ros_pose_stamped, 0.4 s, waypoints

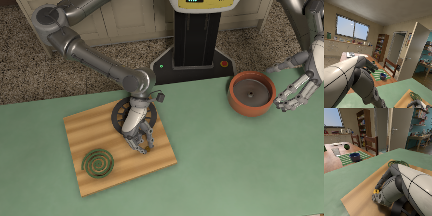R 678 -237 34, 43 37 -82, 65 -76 0, 4, tips 16 35 135, 17 64 136, 7 47 79, -11 44 70. L 636 112 344, 12 -78 -61, -97 2 -23, 104, tips 9 10 133, 25 -112 135, 6 -113 135, -11 -113 131. Camera 1055 -160 1025, -47 -2 -88, 2 100 -3
right_pose: {position: {x: 0.6782, y: -0.2374, z: 0.0345}, orientation: {x: -0.895, y: -0.330, z: -0.281, w: 0.105}}
right_gripper: {position: 0.0045}
right_thumb: {thumb_x: 0.0159, thumb_y: 0.0349, thumb_z: 0.1348}
right_index: {index_x: 0.0172, index_y: 0.0641, index_z: 0.1360}
right_middle: {middle_x: 0.0068, middle_y: 0.0469, middle_z: 0.0786}
right_ring: {ring_x: -0.0107, ring_y: 0.0438, ring_z: 0.0696}
left_pose: {position: {x: 0.6362, y: 0.1118, z: 0.3444}, orientation: {x: 0.590, y: -0.675, z: 0.374, w: 0.236}}
left_gripper: {position: 0.1037}
left_thumb: {thumb_x: 0.0088, thumb_y: 0.0099, thumb_z: 0.1331}
left_index: {index_x: 0.0249, index_y: -0.1125, index_z: 0.1348}
left_middle: {middle_x: 0.0065, middle_y: -0.1125, middle_z: 0.1353}
left_ring: {ring_x: -0.0114, ring_y: -0.1133, ring_z: 0.1313}

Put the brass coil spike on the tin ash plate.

right_pose: {position: {x: 0.6784, y: -0.2372, z: 0.0425}, orientation: {x: -0.895, y: -0.331, z: -0.281, w: 0.104}}
right_gripper: {position: 0.0000}
right_thumb: {thumb_x: 0.0170, thumb_y: 0.0474, thumb_z: 0.1305}
right_index: {index_x: 0.0189, index_y: 0.0510, index_z: 0.1317}
right_middle: {middle_x: 0.0069, middle_y: 0.0470, middle_z: 0.0736}
right_ring: {ring_x: -0.0107, ring_y: 0.0436, ring_z: 0.0657}
left_pose: {position: {x: 0.6365, y: 0.1115, z: 0.3443}, orientation: {x: 0.590, y: -0.675, z: 0.374, w: 0.236}}
